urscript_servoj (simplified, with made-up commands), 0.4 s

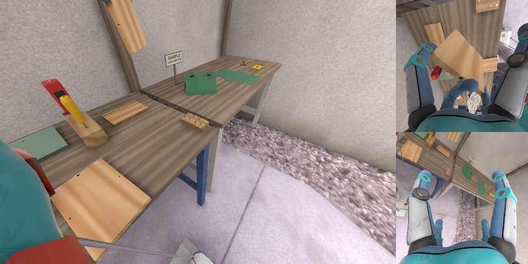R joints 37 66 17 104 -59 92 -110, 398 -327 1435, 27 85 -45, 94 -34 -7, 126, tips 0 -73 123, 72 0 123, 0 72 123, -72 0 123. L joints 62 87 -44 100 97 -108 154, 407 466 1271, -6 9 -99, 56 -82 -10, 67, tips 0 98 105, 63 0 123, 0 17 79, -64 0 124. Torso joints 643. Base. Head 35 42. Camera 144 47 1244, 61 43 -67, 57 -82 0
right: servoj([0.6439, 1.1453, 0.3017, 1.8151, -1.0224, 1.5982, -1.9278])
right: rq_move(0)
right: set_thumb([0.000, -0.073, 0.123])
right: set_index([0.072, 0.000, 0.123])
right: set_middle([0.000, 0.072, 0.123])
right: set_ring([-0.072, 0.000, 0.123])
left: servoj([1.0829, 1.5153, -0.7693, 1.7443, 1.6882, -1.8792, 2.6830])
left: rq_move(119)
left: set_thumb([0.000, 0.098, 0.105])
left: set_index([0.063, 0.000, 0.123])
left: set_middle([0.000, 0.017, 0.079])
left: set_ring([-0.064, 0.000, 0.124])
set_torso([0.643])
set_base([0.000, 0.000, 0.0000])
set_head([0.6117, 0.7369])

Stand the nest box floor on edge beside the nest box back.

right: servoj([0.6466, 1.1448, 0.2988, 1.8152, -1.0237, 1.5970, -1.9271])
left: servoj([1.0808, 1.5182, -0.7686, 1.7437, 1.6888, -1.8775, 2.6795])
left: rq_move(118)
left: set_thumb([0.000, 0.098, 0.106])
left: set_index([0.042, 0.000, 0.125])
left: set_ring([-0.040, 0.000, 0.126])
set_base([-0.002, -0.007, 0.1813])
set_head([0.6103, 0.7371])
